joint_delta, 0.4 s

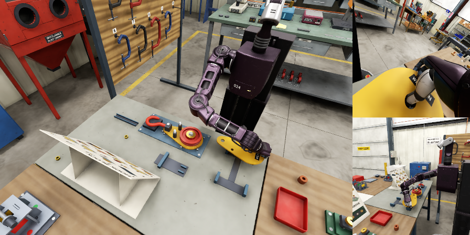R joints 69 -2 -90 83 106 -65 -44, 300 196 49, -23 -7 -97, -56 82 8, 26, tips 11 12 92, 13 64 92, 5 36 60, -8 34 53, -17 33 48. Torso joints 682. Base. Camera 951 142 787, -59 -39 -71, -57 82 2

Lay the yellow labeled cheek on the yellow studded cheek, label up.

R543565530587522473538498t502501498i500497499m500500500r500500500l500500500 B500500500
